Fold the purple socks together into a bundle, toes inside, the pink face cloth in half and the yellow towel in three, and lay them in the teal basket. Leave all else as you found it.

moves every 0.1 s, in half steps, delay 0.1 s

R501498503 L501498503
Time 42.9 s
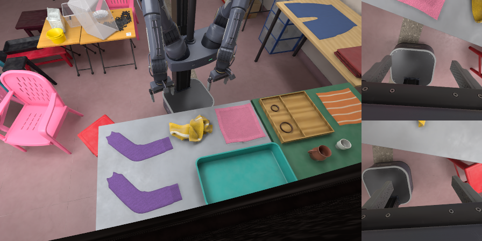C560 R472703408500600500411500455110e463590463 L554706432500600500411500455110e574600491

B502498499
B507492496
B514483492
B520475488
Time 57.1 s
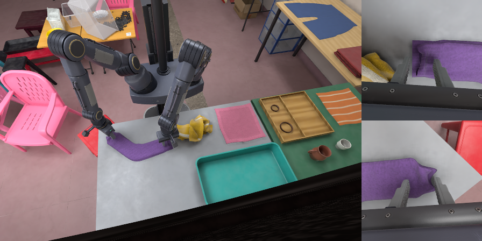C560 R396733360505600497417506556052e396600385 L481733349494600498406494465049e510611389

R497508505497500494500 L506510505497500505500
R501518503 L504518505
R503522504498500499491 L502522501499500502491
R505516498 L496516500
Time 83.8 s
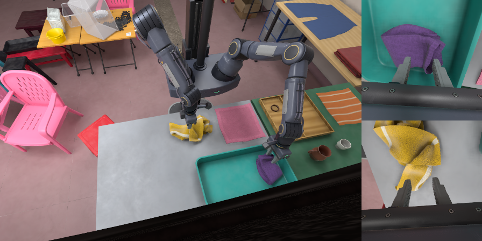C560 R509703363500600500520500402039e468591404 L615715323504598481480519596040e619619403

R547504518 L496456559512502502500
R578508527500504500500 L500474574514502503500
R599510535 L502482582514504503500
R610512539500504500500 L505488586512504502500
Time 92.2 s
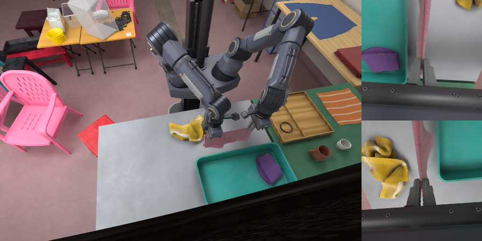C560 R531687338501600500520500402004e481598391 L582686348500600500481500598004e610600416

hold
hold
hold
hold
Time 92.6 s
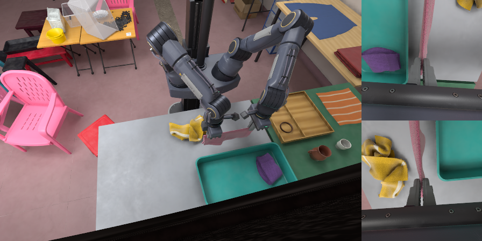C560 R532687338500600500520500402004e481598391 L582686348500600500481500598004e610600417

hold
hold
hold
hold
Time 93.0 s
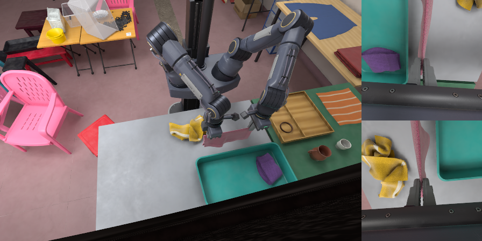C560 R532687338500600500520500402004e481598391 L582686348500600500481500598004e610600417

hold
hold
hold
hold
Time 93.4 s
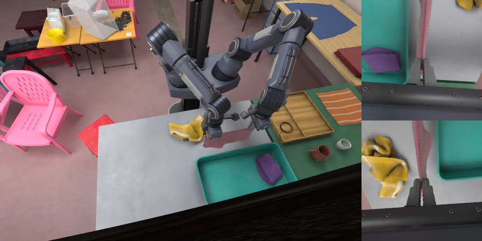C560 R532687338500600500520500402004e481598391 L582686348500600500481500598004e610600417

hold
hold
hold
hold
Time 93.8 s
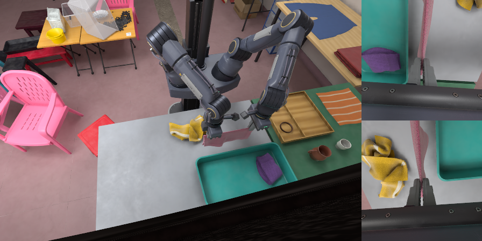C560 R532687338500600500520500402004e481598391 L582686348500600500481500598004e610600417

R505498473496500500500 L508502475496498498500
R512498443491500500500 L512502446492498498500
R516500413488498498500 L518502417487498495500
R518500399482498495500 L520502400482498495500
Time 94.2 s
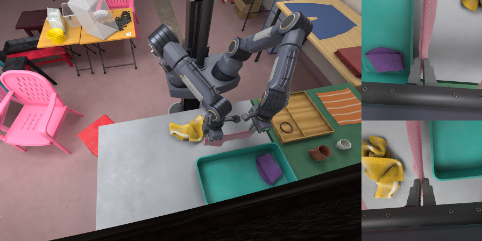C560 R533686330501600496520496402004e484602387 L584687341500600496480503598004e609603412

R519500388479498496500 L521500389480498494500
R521500389479498496500 L525502391479498493500
R521506394479498496500 L525508396479498493500
R522514397478500495500 L524516397478498495500
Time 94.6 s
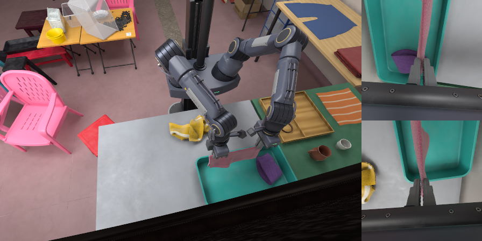C560 R537687308504599484521484404004e491611378 L588687319503599484479517596004e605612402

R520526405478500495500 L523528404480500494500
R520534409479500496500 L525536409480500494500
R519548420478500495500 L522550419479500493500
R515558436478500495500 L518560435478498495500
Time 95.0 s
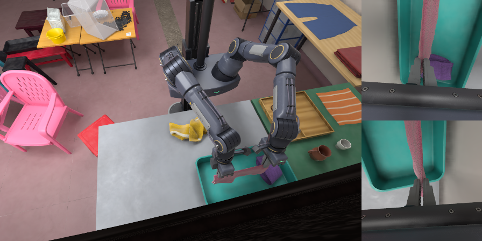C560 R541693289506596472521471407004e497623371 L592692300506596472480529594004e601624392

R507564465484500496500 L511568465484500496500
R501568489 L506570489
R498570508500500500500 L503572508499500497500
R497566519504502502500 L502568519504498500500
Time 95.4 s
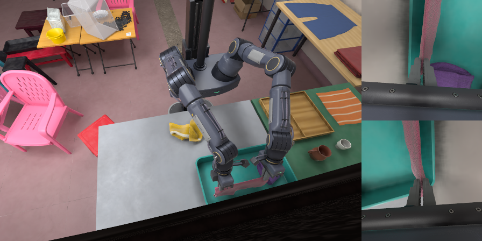C560 R542706283508593464520463409004e498629368 L593706294507593464480537591004e601630389

R494562533506502501500 L498566535508500502500
R491554547508500502500 L494556546509500500500
R488546554510500503500 L491548556511500501500
R486544558512500504500 L490546558511500501500
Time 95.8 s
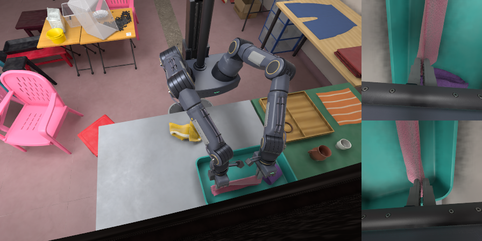C560 R541718289507595469520468407004e497630368 L592718300506595469480531593004e603631390

R489542553510500503500 L493544553511500501500
R489538546508500502500 L493540548509500500500
R489536546508500502500 L494538546508500502500
R489534546510500503500 L494536546508500502500
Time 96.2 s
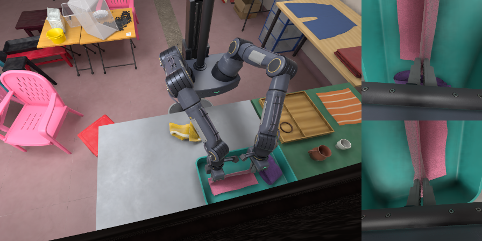C560 R539727299505597475521475405004e496628368 L590727310505597476480525595004e604629390

R490532545510500503500 L495534545509498500500
R491528538508500502500 L495528540509498500500
R494518524 L498518526
R498506512 L501508512
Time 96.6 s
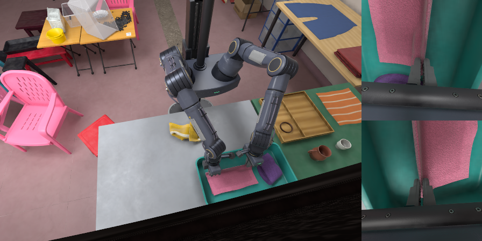C560 R537733307504598480521480404004e496628368 L588733318504598481479520596004e604629391

hold
hold
R500496504502500501510 L503498504500500500510
R500494504502500501522 L503494504500500500522
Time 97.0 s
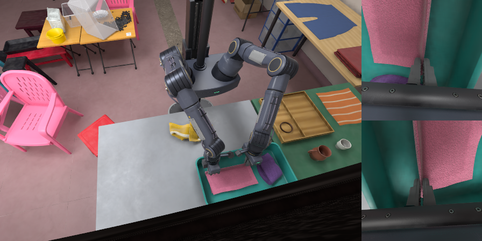C560 R537733308504598481521480404004e496628368 L588733319504598481479520596004e604629391

R500490504 L503490504
R500482504 L502484505503500499500
R501460507 L500464509
R501438512 L496440512
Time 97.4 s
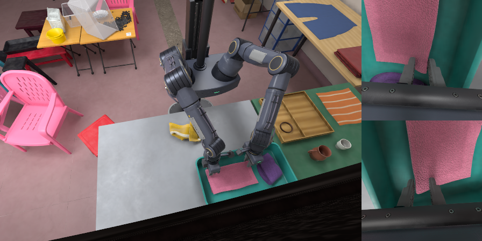C560 R537729308504598481521481404026e495625369 L588729319504598482479519596026e605627392

R499424515 L497424514e512460524
R498420517500500500504 L496418516500502500503
R492424525504498502500 L490424520503508499500
R482434536506494501507 L476434524507518499508
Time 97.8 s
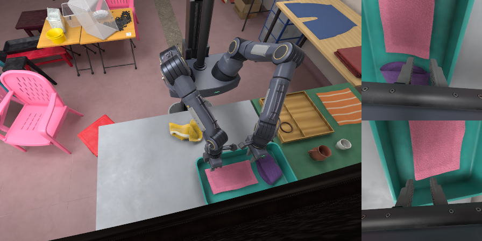C560 R536714312504598482522482404030e492616375 L587714323504598482481519596029e607617398

R462442557510488503500 L448444527512530499500
R442456573513486505506 L420456528513538500506
R431468581515486506500 L403468526516538499500
R429474585514486503506 L400474523514536498506
